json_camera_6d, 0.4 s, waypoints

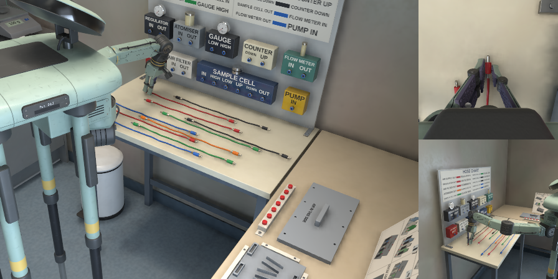R -278 -235 2093, -32 70 63, 50 -44 75, 14. Base. Camera 984, 8 -84 -54
{"arm": {"position": [-0.278, -0.235, 2.093], "rotation": [-0.805, -0.555, 0.210, 0.499, -0.442, 0.746], "gripper": 0.014}, "base": [0.000, 0.000, 0.000]}

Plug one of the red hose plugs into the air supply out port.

{"arm": {"position": [-0.278, -0.233, 2.094], "rotation": [-0.798, -0.562, 0.215, 0.507, -0.434, 0.745], "gripper": 0.000}, "base": [0.000, 0.000, 0.000]}
